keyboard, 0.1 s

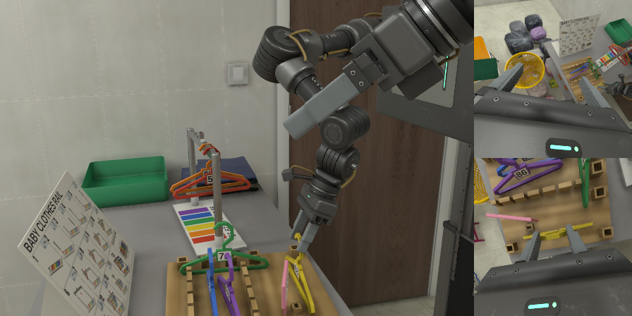R 125 488 917, -40 91 -6, -15 0 99, 49. L 79 93 450, -69 64 33, 42 0 91, 110. Base. Camera 1472, -1 30 95, 100 3 0

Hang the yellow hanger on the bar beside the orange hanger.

R> r10 q1 x2
